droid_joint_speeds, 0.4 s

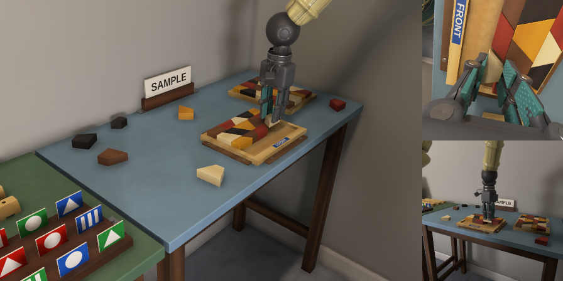R joints 160 30 -9 123 -42 -38 -52, 573 -430 63, 0 0 -100, 92 -39 0, 27. Torso joints 476. Camera 440 600 530, 25 -84 -48, -95 -31 4

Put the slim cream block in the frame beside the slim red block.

[-0.05, 0.00, 0.00, 0.00, -0.01, 0.05, 0.01, 0.82, 0.000]
